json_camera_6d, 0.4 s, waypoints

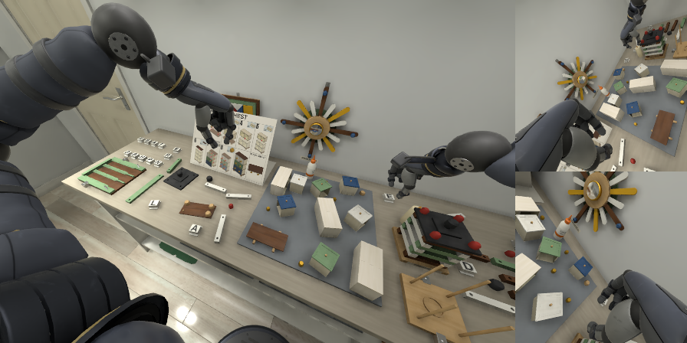R 409 49 509, 13 77 62, 11 -64 76, 20, tips 15 22 124, 16 69 125, 6 43 74, -10 40 66, -21 39 60. L -88 -72 405, 0 74 67, -84 36 -40, 6, tips 15 -32 124, 16 -62 125, 6 -44 74, -10 -40 66, -21 -39 60. Base. Head 22 42. Camera 581, 0 -75 -66
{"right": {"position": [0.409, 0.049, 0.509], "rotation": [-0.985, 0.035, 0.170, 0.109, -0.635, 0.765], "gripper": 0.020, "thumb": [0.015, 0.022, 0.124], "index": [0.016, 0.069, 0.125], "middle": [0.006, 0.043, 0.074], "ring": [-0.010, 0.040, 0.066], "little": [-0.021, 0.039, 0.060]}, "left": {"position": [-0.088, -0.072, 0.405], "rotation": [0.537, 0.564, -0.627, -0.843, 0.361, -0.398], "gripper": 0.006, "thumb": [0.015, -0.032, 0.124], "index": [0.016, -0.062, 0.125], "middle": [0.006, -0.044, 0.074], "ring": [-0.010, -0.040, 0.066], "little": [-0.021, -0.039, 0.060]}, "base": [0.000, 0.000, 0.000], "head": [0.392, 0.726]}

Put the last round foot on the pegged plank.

{"right": {"position": [0.434, 0.045, 0.669], "rotation": [-0.920, -0.026, 0.390, 0.320, -0.622, 0.715], "gripper": 0.020, "thumb": [0.015, 0.023, 0.124], "index": [0.015, 0.071, 0.126], "middle": [0.007, 0.043, 0.074], "ring": [-0.010, 0.041, 0.066], "little": [-0.021, 0.039, 0.059]}, "left": {"position": [-0.088, -0.072, 0.405], "rotation": [0.537, 0.563, -0.628, -0.843, 0.361, -0.398], "gripper": 0.006, "thumb": [0.015, -0.031, 0.124], "index": [0.015, -0.063, 0.125], "middle": [0.006, -0.044, 0.074], "ring": [-0.010, -0.040, 0.066], "little": [-0.021, -0.039, 0.060]}, "base": [0.000, 0.000, 0.000], "head": [0.390, 0.726]}
